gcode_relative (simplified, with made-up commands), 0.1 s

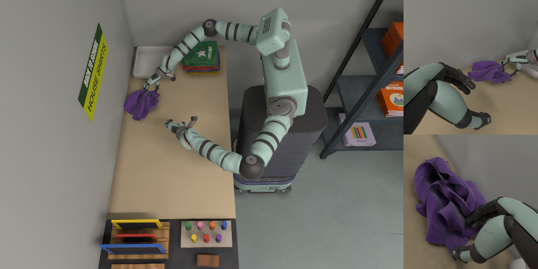R 716 -151 821, 19 9 -98, 89 41 21, 39, tips 12 13 104, 18 65 105, 4 65 105. L 544 177 980, -13 -74 -67, -98 17 0, 44, tips 13 -11 105, 17 -67 105, 4 -68 105. Base. Camera 415 937 2129, 1 -52 -86, -100 1 -1

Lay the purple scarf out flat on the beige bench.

T1 G91 G1 X0.1 Y0.2 Z-0.4 A0.0 B0.0 C0.0 S39.4
T2 G91 G1 X0.0 Y0.0 Z0.0 A0.0 B0.0 C0.0 S44.0
